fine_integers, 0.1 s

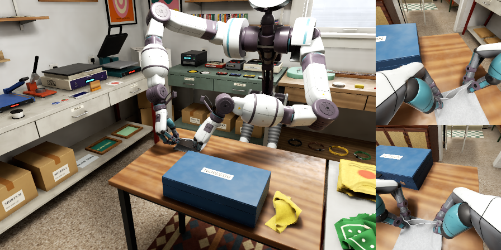R 684 -281 855, -32 47 -82, 93 -1 -37, 0, tips 20 48 154, 28 65 155, 6 61 155. L 672 -175 849, -34 -46 -82, -93 0 38, 0, tips 19 -47 154, 25 -65 155, 6 -61 155. Base. Camera 1655 294 1456, -80 -42 -42, -45 89 -2
68409,-28148,85482,-18818,-17016,-1105,0,2009,4782,15394,2777,6479,15533,565,6120,15456,67154,-17502,84893,18749,-17051,851,0,1898,-4739,15416,2533,-6511,15529,565,-6145,15511,0,0,0

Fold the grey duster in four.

68422,-28148,85277,-18840,-17074,-1189,50,2416,7489,14354,2854,4629,14765,661,5261,14987,67167,-17503,84687,18772,-17109,934,0,2431,-7544,14385,2816,-4458,14781,661,-5270,15040,-7,21,1
